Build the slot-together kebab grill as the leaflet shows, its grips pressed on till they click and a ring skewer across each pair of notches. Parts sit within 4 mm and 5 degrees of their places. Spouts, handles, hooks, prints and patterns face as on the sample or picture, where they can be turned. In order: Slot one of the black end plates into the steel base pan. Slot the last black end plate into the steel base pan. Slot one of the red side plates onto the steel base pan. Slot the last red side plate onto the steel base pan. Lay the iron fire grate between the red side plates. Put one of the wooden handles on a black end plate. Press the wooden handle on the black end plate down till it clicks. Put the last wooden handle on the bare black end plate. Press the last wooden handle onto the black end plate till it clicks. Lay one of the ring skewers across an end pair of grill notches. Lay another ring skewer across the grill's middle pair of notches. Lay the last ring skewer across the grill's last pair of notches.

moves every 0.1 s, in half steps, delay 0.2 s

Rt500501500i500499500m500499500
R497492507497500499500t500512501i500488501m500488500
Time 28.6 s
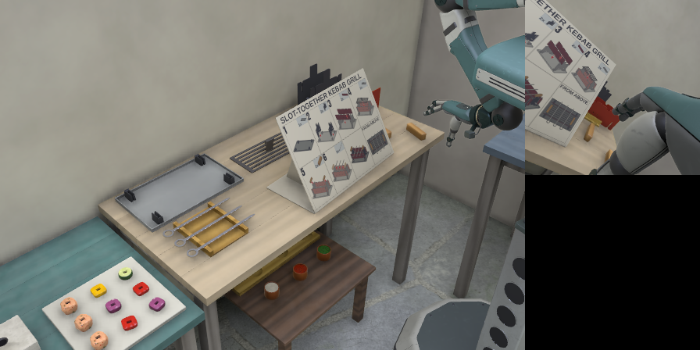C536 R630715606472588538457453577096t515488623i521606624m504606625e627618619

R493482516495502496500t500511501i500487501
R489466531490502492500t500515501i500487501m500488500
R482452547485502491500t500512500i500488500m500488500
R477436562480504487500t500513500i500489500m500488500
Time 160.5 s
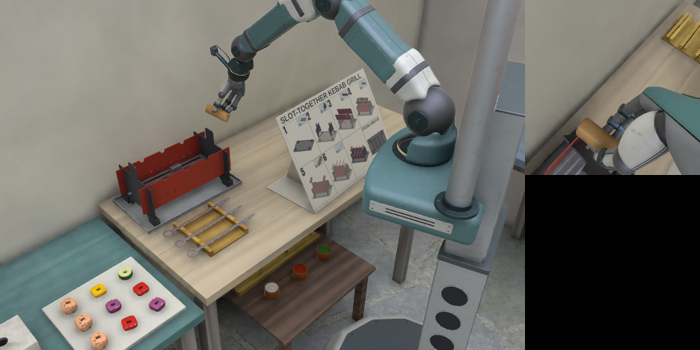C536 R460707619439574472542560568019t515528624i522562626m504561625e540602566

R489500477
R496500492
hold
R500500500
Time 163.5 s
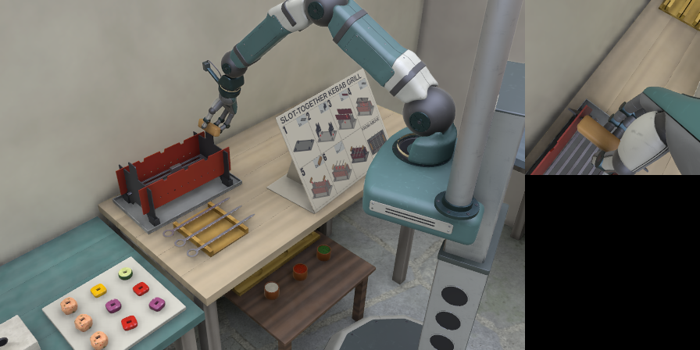C536 R456714612435572475549564559035t515521625i521570625m504570625e536605565

hold
R500502500
hold
hold
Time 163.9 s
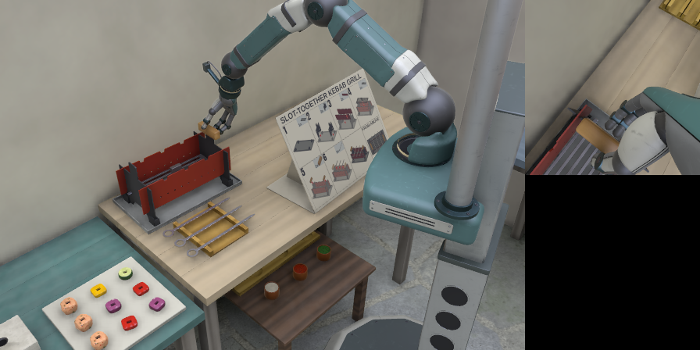C536 R457714612435572475549564559036t515521625i521572625m504572625e536605565

hold
R500498500
R501496503
R506496507
R512496513
R515498516
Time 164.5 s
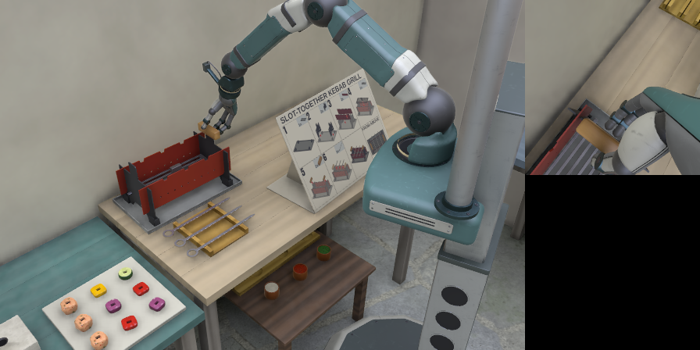C536 R457714613435572476549564559036t515521625i521572625m504572625e536605565

R513500516
R508504512
R502510505500500500500
R499514502
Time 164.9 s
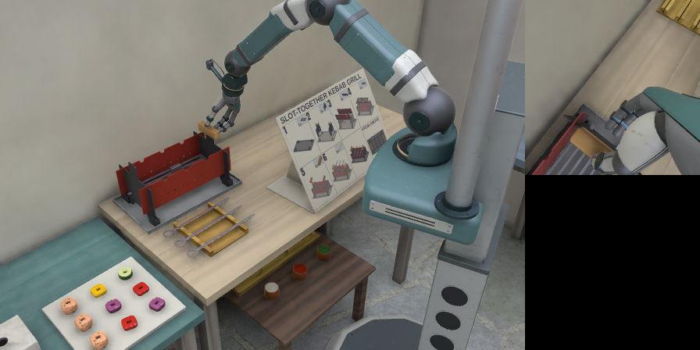C536 R459714616435572476549564559036t515521625i521572625m504572625e537605566

R500514500
R502516501t500503499
R502520501t499505499
R500524500t499507499
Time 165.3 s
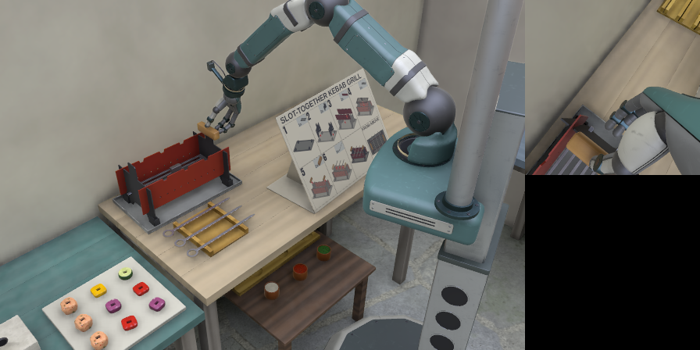C536 R459715616435572476549564560040t516517625i521572625m504572625e537606567

R500526500t498510499
R499526502499498497500t498512499
R501524503t497514499
Rt496516499
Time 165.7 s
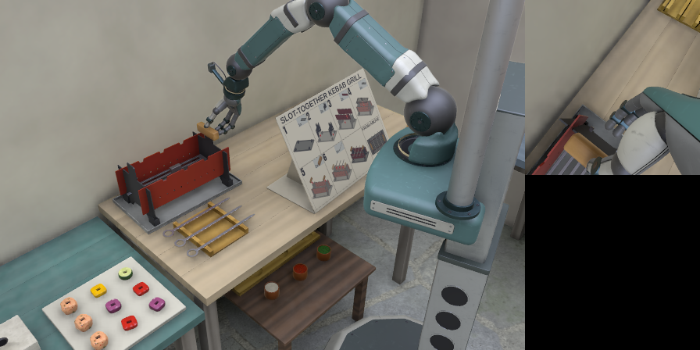C536 R459716616434572477549564560044t517513625i521572625m504572625e536606567

Rt495518498
Rt495519498
Rt494520498
R506524507t494521497
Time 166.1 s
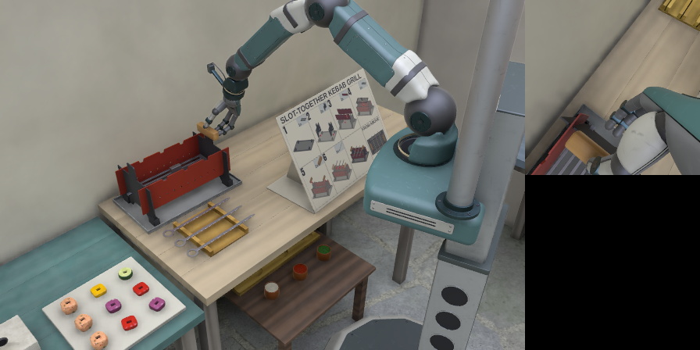C536 R459716615434572477548564560042t518515625i521572625m504572625e536606566

R506528507t494522497
R506532507t493523496
R506534507t493524496
Rt492525496
Rt492526495
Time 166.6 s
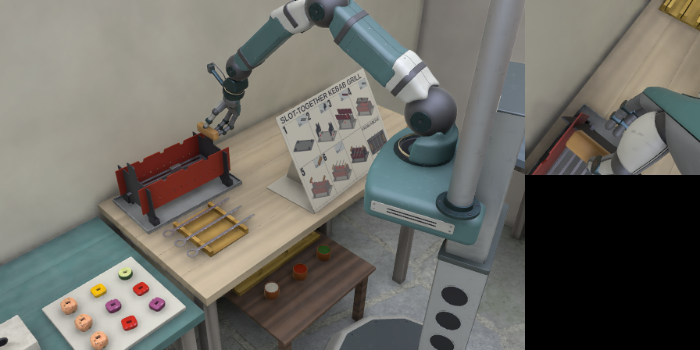C536 R459716615434571477548564560042t518516625i521572625m504572625e536606566

Rt492527495
Rt492528494
R507532509t492528494
R507518509t492529494
R509500510t492529493
R510484508t492528493
R512474509
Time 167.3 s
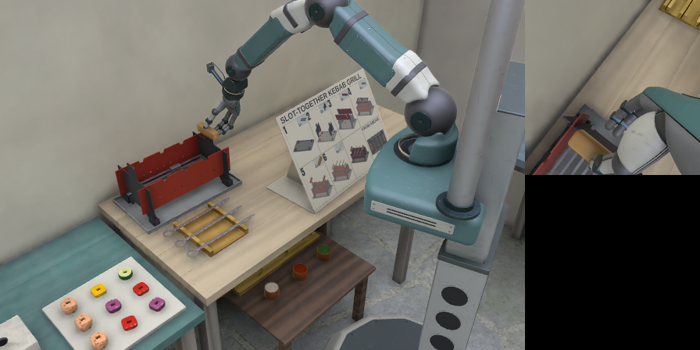C536 R458715615434572477548564560036t516521625i521572625m504572625e536605566

R510476508t494516495
R512484509t498510496
Rt504487504
Rt506479505
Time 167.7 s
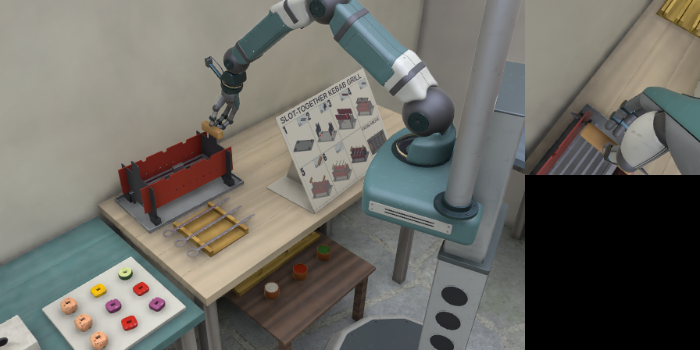C536 R459711616435572476549564560013t508544619i521572625m504572625e538603565

R498502499t506480505
Rt503488502
R502500505t501491501i500503500m500503500
R511502517
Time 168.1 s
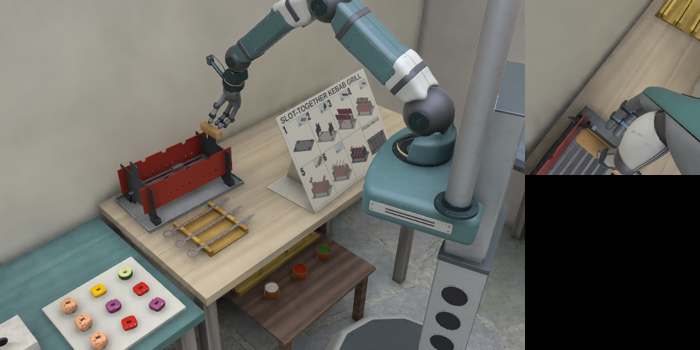C536 R460711616436573476549563560032t514526624i521572625m504572625e538603566

R524502534503502499500i500502500
R537502554
R548504571503502499500
R562506585505502498500
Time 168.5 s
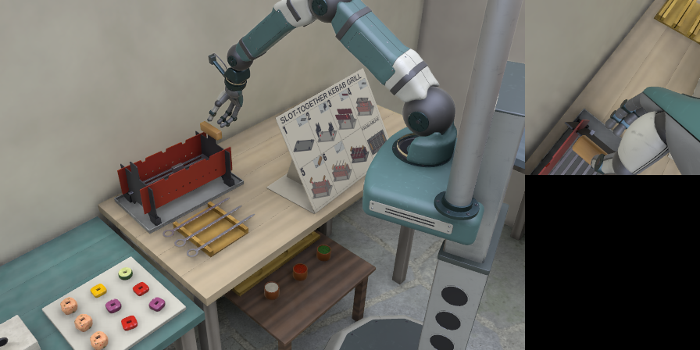C536 R463711621436573477550563560041t514519624i521575625m504575625e540604568

R573506595505502498500
R583504599505502498500
R588504597506504496500
R593506594506504496500
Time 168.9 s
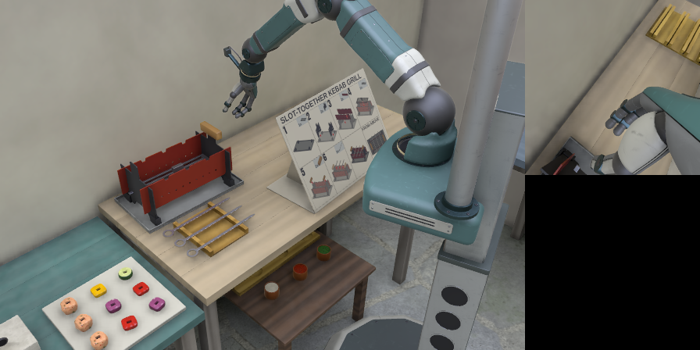C536 R478712642437575481552559562041t514519624i521575625m504575625e546606577

R597506589506502496500
R601506584506502496500
R603506579506504496500
R610506573504504495500
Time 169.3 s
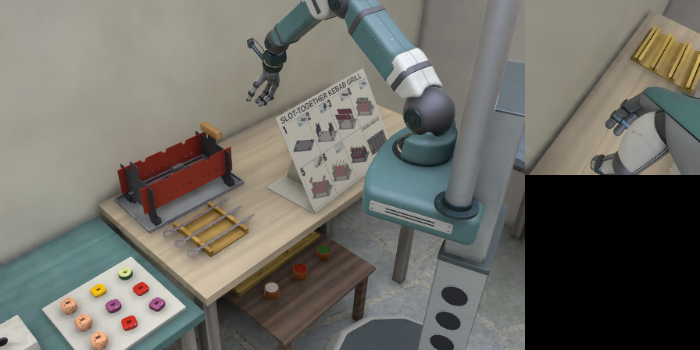C536 R498713661439578485555555563041t514519624i521575625m504575625e555608585

R614506568504504495500
R616506560506504496500
R619506553506504496500
R623506543504504495500
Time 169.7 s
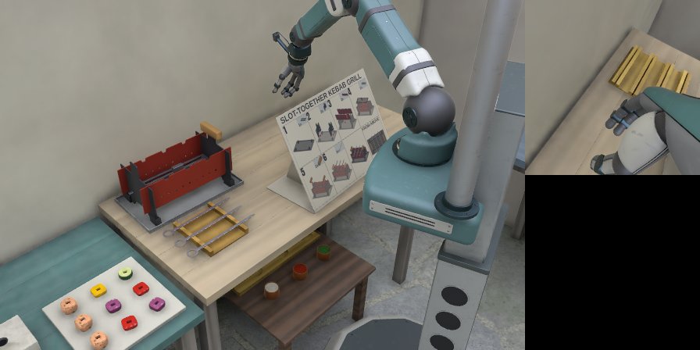C536 R518714673441580488558552563041t514519624i521575625m504575625e565610591

R625508536504504495500
R628510528505502493500
R629510520503502492500
R630512512503504492500
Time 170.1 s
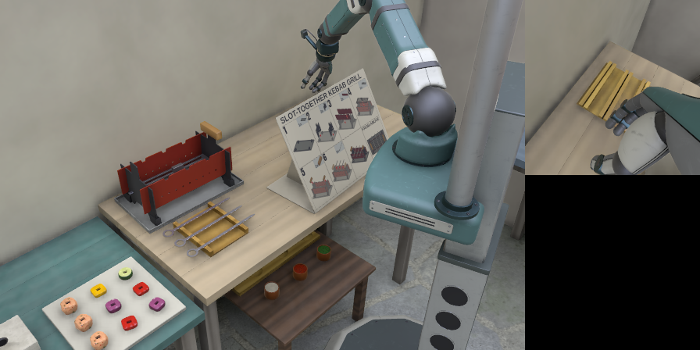C536 R543716682444582492561548563041t514519625i521575625m504575625e576609595

R631514504502504494500
R631514497503504492500
R629516490503504492500
R628520483503504492500
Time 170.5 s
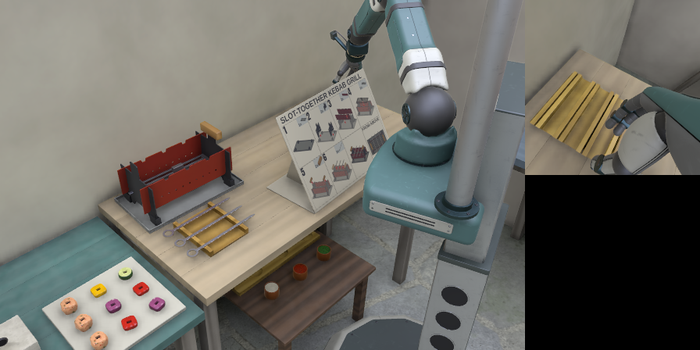C536 R570719684448585495565544562041t514519625i521575625m504575625e588608596

R626522476501502492500
R624524471501502492500
R618526469501504492500
R611530466500504494500
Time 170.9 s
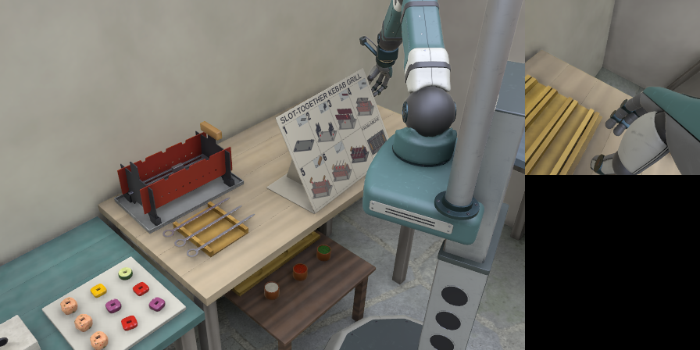C536 R596723681452588498568539562041t514519625i521575625m504575625e600608595

R603536464500502494500
R599542464500502494500
R590548465500502494500
R573552470500502496500
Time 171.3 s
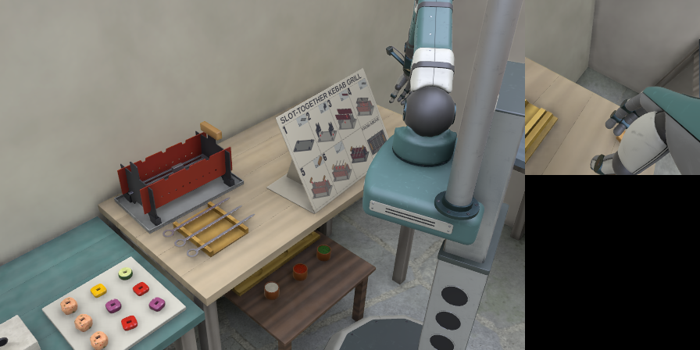C536 R619730674456590499572535560041t514519625i521575625m504575625e611610595

R551552476499502497500
R528544487
R513532494501500498500
R505516498
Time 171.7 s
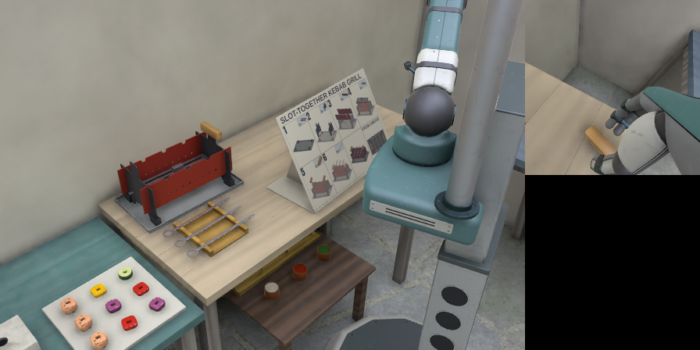C536 R632740668459591499574534559041t514519625i521575625m504575625e617616596

hold
hold
hold
R500512500
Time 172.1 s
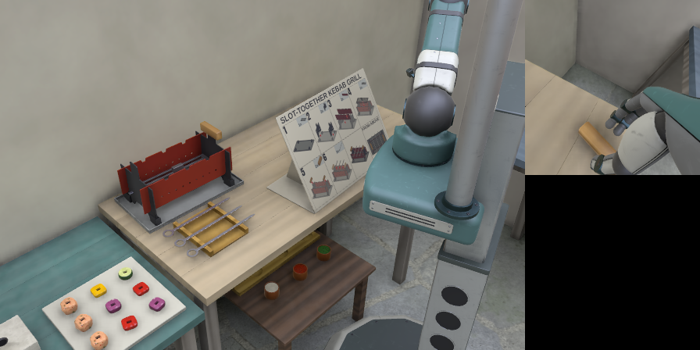C536 R633744668459591499574533559041t514519625i521575625m504575625e618617597

R500526500
R500536500
R501536503
R500534500
R501526498
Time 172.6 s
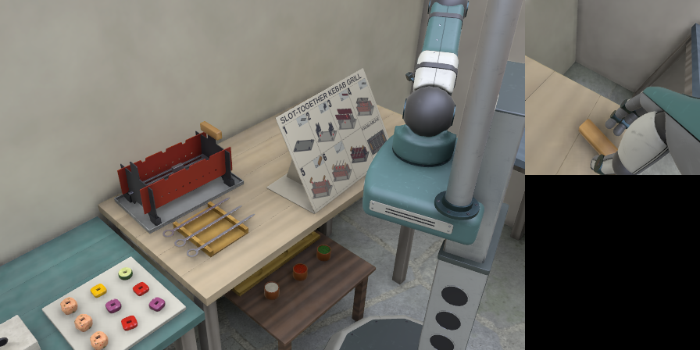C536 R633749668459591499574533559041t514519625i521575625m504575625e618622599

R500514500
hold
hold
Rt501506500i500495500m500496501
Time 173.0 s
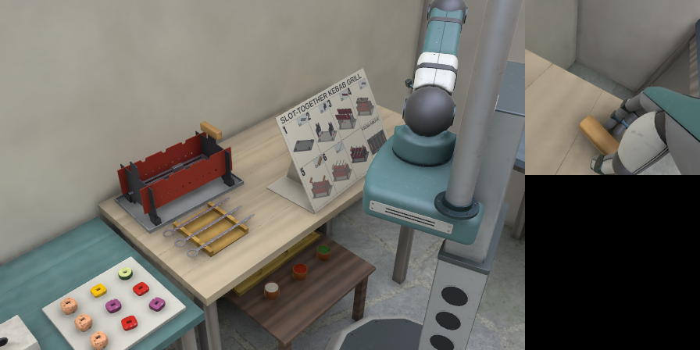C536 R633753668459591499574533559040t514519625i521575625m504574625e619625600

hold
Rt501506500i500495500
R498502499t500505500i500495500m500495500
Rt500505500i500495500m500495500
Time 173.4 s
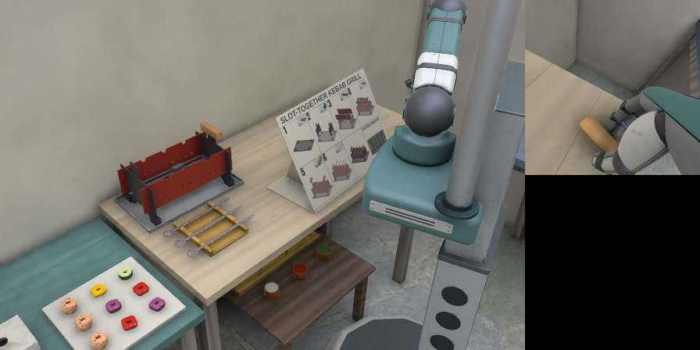C536 R633753668459591499574533559031t515524625i521570625m504570625e619625600

Ri500495500m500495500
Rt500505500i500495500m500495500
Rt500499500i500499500m500495500
Rt500499500m500495500
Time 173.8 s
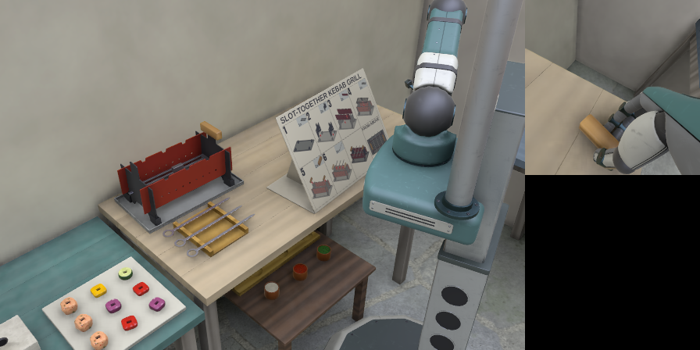C536 R633754668459591499574533559022t515528625i521566626m504564625e619625600

Rt500504499i500497499m500500499
Rt500510498i500494499m500500499
hold
hold
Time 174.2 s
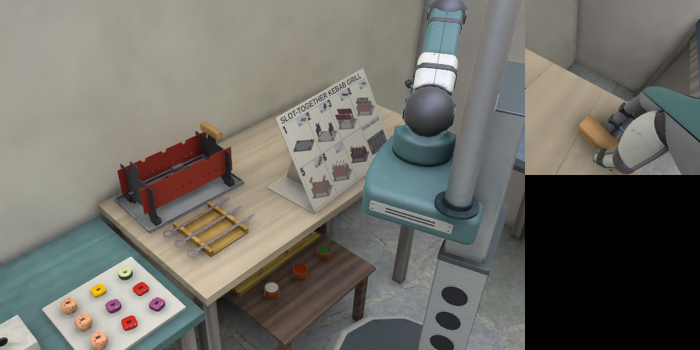C536 R633754668459591499574533559020t515528625i521564625m504563625e619625600

Rt501507498m500498499
hold
hold
R500482500
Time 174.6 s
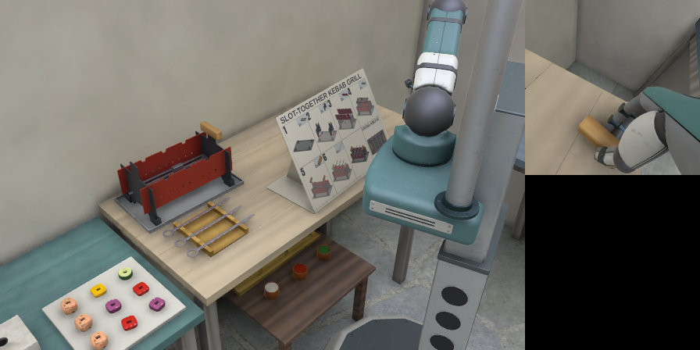C536 R633754668459591499574533559019t515530624i522564626m504563625e619625600

R498462499
R497436497
R494418493
R487396489
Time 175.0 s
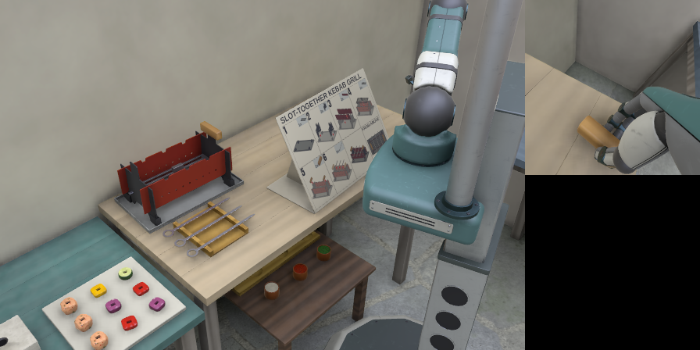C536 R633744668459591500574533559019t515530624i522564626m504563625e618619598

R477384481499498502500i499494498
R464378470
R453382461
R441390452499498504500
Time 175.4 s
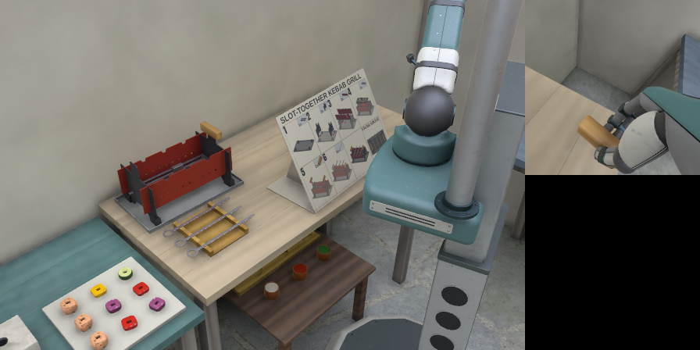C536 R629723664459591500573533559019t515530624i521564626m504563625e613601588

R430400446499496504500
R420410440499496504500
R413420436499496504500
R406430431498496506500
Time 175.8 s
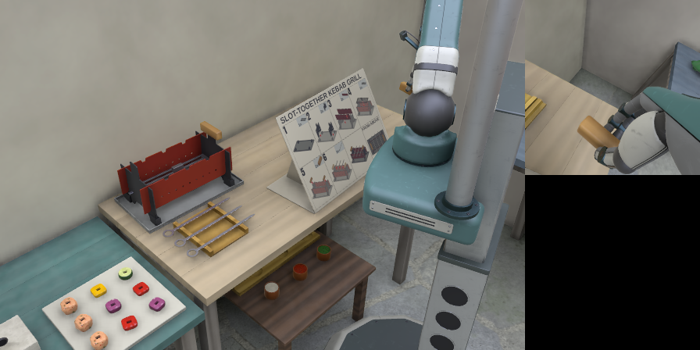C536 R613700651457590499571535561019t515530624i521564626m504563625e604584571

R401438429498496506500
R396448429499496508500
R392454430499496508500
R387462430497494509500
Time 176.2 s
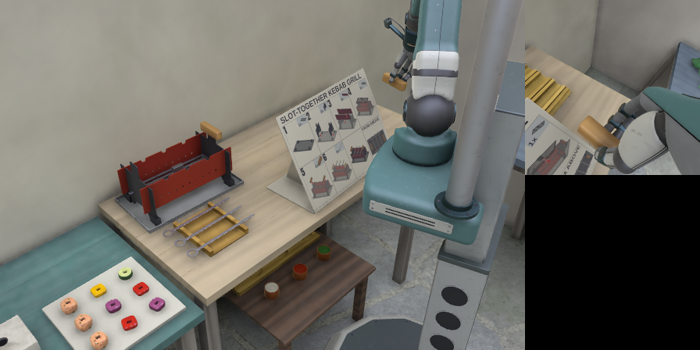C536 R596689638453589498568537563019t515530624i521564626m504563625e596574553

R383468429497494509500
R381472430498494512500
R379476434498494512500
R377482435496494511500
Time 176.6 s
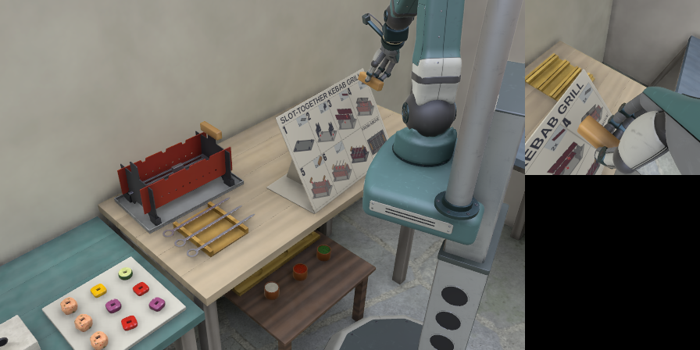C536 R574681623448585496563542565019t515530624i521564626m504563625e592569536

R374486436493494512500
R372488437493494512500
R370490437493494512500
R369494439493494512500
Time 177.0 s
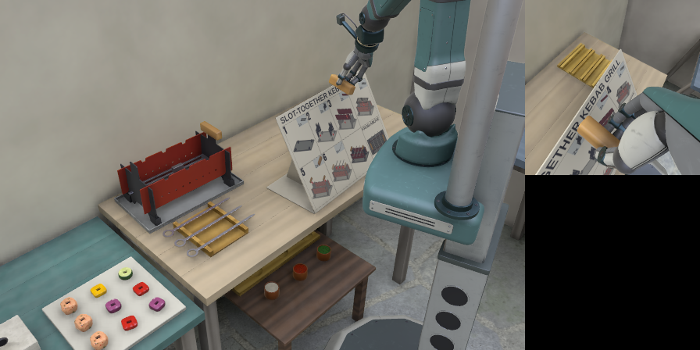C536 R550678610442581491557549566019t515530624i521564626m504563625e591569528

R368496441491494512500
R366498442491494512500
R365500444492494510500
R366502446492494510500
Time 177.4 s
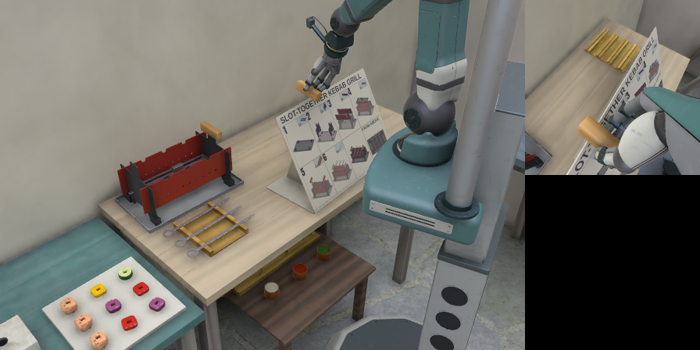C536 R525677599436575484551556565019t515530624i521564626m504563625e589569529

R366502448491496507500
R365504450492496505500
R364506452492494505500
R363508456493494506500
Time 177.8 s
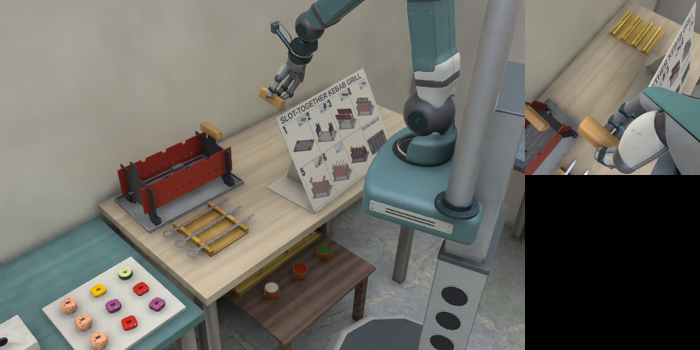C536 R498677589433571478546563563019t515530624i521564626m504563625e578571535

R364510458494496504500
R365512461494496504500
R365514461495496502500
R366516465495496502500
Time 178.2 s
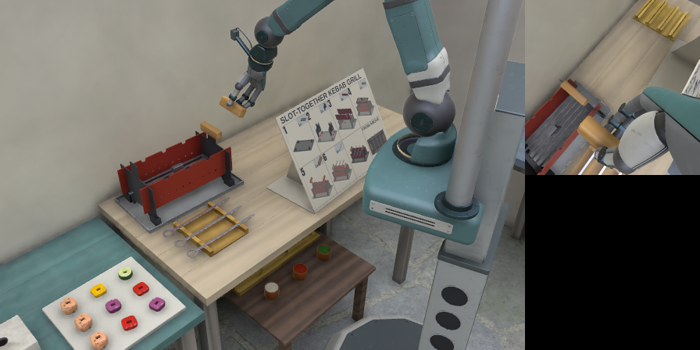C536 R468679580433568472542567562019t515530624i521564626m504563625e562576540

R367520468497496503500
R369524473497496503500
R375528475
R382534478497498501500
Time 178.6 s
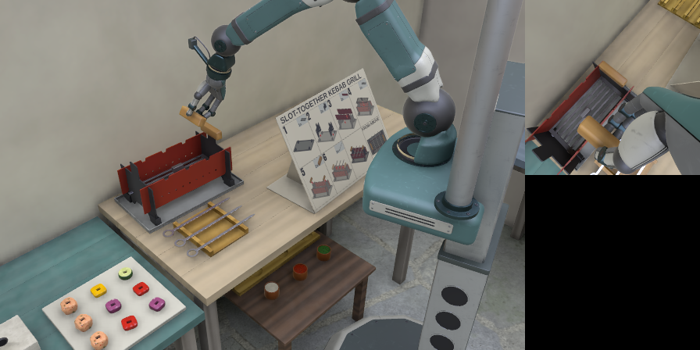C536 R444683575433567468540568561019t515530624i521564626m504563625e543587543

R387540482497496501500
R393550484
R400560487499498502500
R422568490
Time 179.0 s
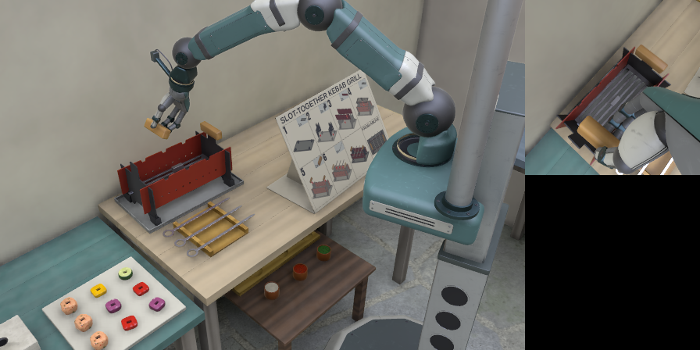C536 R419692570434567465539570561019t515530624i521564626m504563625e526605544

R445570492
R470558495499500502500
R486542497
R496522500t501505499i500494498
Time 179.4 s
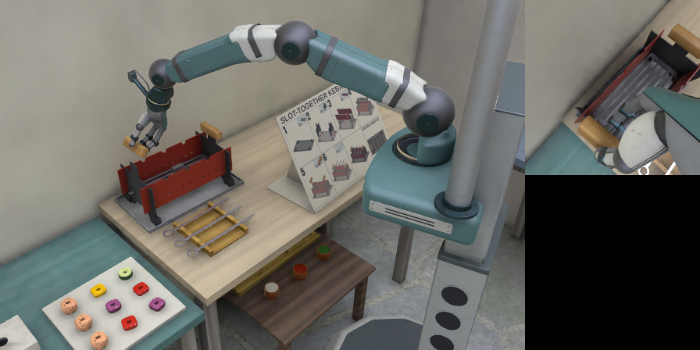C536 R409704569434566465538570560019t515530624i521564626m504563625e516622545

hold
hold
hold
R500504500498504499500i500495499m500499500
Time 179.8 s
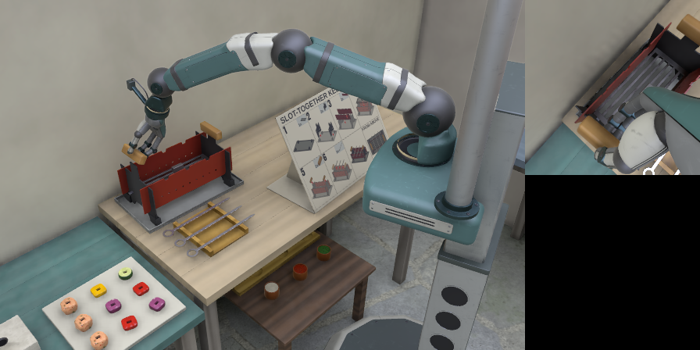C536 R408707569434566465538570560019t515529624i521563625m504563625e516624545

R500510500496508499500t501505499i500496499
R497512501496510499500t501504499
R497512501497508497500
R500512500497506497500i499496499
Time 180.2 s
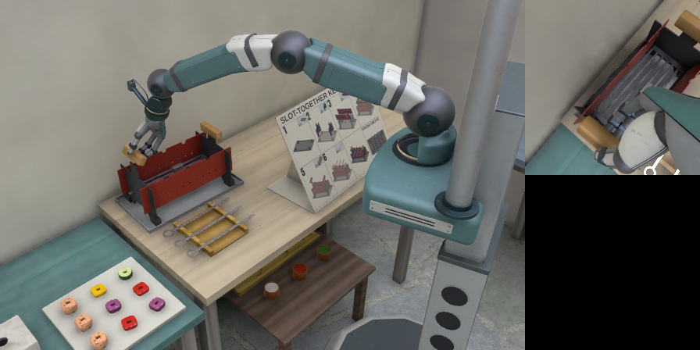C536 R408708569433566467541571557019t515529624i522564625m504563625e515626545

R500512500
R500512500i499497499
R500510500t501503500
R500510500
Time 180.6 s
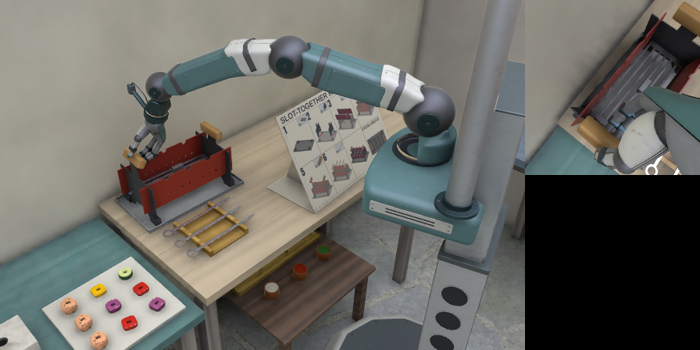C536 R408711569433567468544571555019t515529624i521564625m504563625e514629546

R500510500
R498508499t500504499
R497504497
R495502496
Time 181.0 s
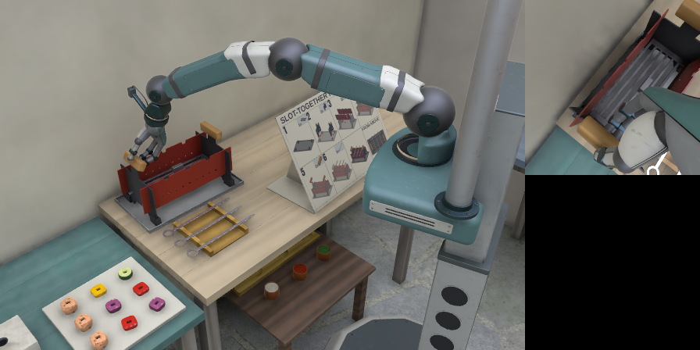C536 R408713569433567468544571555020t515529625i521563625m504563625e514630546

R495502496
R496502494
R497502497
hold
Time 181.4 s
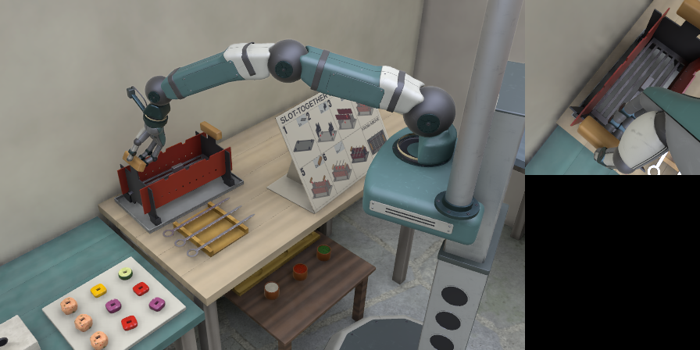C536 R407713569433567468544571555019t515529624i521563625m504563625e513631545

hold
R497504497t500503500i500498500
R495506496t500501500i500499500m501500500
R494506493499500502500t500499500i500501500m500501500
R494504493t500497500i500503500m500503500
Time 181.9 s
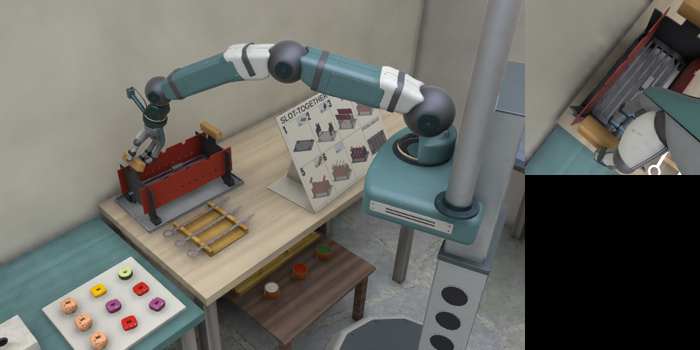C536 R407713569433567467544571555020t515528625i521564625m504563625e513632545

R497504497t500494500i500505500m499505500
R498504499t500494500i500508500m500509500
R500506500
R500506500i500503500m501504500
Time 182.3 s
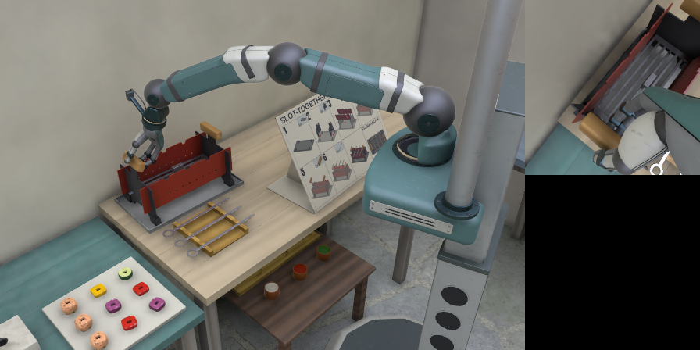C536 R406714568432566468543571555030t515524625i521569625m503568625e513632545

hold
hold
hold
hold
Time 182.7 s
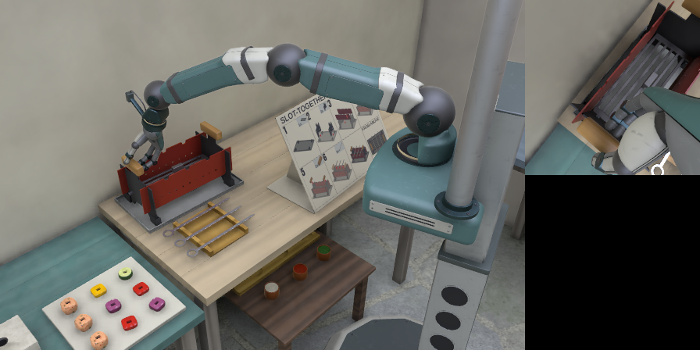C536 R406715568432566468543571555035t515522625i521572625m504572625e513633545

R500496500
R502494501
R506494507500500500500
R510496512
R513496516
